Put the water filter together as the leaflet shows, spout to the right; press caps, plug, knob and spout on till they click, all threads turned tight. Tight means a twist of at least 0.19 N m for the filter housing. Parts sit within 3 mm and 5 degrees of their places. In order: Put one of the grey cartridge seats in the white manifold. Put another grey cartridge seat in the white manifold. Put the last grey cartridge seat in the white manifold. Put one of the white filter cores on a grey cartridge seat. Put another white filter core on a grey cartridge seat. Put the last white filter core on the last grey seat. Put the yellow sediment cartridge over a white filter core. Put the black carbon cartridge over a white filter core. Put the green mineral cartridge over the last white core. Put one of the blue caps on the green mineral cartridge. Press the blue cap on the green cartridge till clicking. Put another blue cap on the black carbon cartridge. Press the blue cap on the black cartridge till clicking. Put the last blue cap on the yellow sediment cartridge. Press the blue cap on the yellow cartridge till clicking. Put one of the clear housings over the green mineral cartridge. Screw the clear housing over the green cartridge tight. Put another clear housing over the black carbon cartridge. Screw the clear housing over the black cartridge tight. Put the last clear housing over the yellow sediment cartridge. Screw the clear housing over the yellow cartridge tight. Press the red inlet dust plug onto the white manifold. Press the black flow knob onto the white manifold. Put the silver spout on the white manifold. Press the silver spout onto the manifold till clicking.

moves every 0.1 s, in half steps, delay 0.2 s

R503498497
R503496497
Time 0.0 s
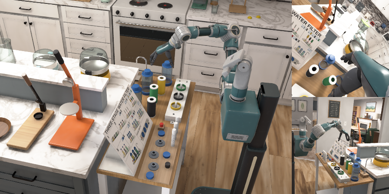C537 R524743657500600500401500514096t515488623i521606624m504606625r487607622l472604602e623709688

R501486497e501490502
R501474497e501476502
R501460497e502464504
R503450497e501460502
R503444497e501458502
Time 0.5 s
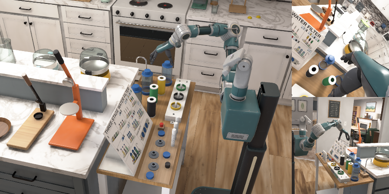C537 R524741657500600500401500514096t515488623i521606624m504606625r487607622l472604602e623706688

R503448497e501458502
R501452497e501458502
R501458497e501460502
R501458497e502462504
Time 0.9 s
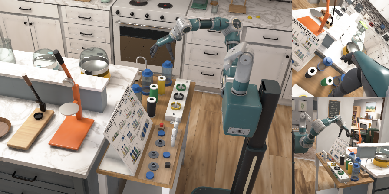C537 R524730657500600500401500514096t515488623i521606624m504606625r487607622l472604602e623697687

R503460497e502462504
R503456497e502462504
R503458497e502462504
R501454497e502460504
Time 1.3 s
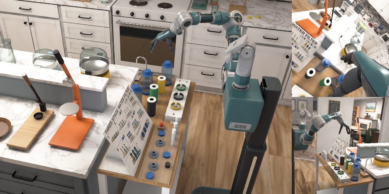C537 R524722657500600500401500514096t515488623i521606624m504606625r487607622l472604602e623689687

R501456497e502460504
R501456497e502460504
R503456497e502460504
R503456497e502460504
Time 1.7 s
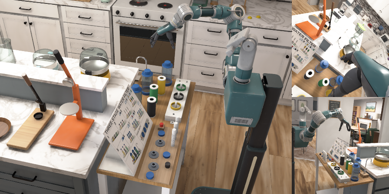C537 R524713657500600500401500514096t515488623i521606624m504606625r487607622l472604602e623680687

R503458497e502462504
R503466497e502466505
R503480497e501476506
hold
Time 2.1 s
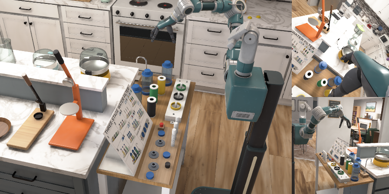C537 R524705657500600500401500514096t515488623i521606624m504606625r487607622l472604602e623671687

R501498497
hold
hold
R503498497
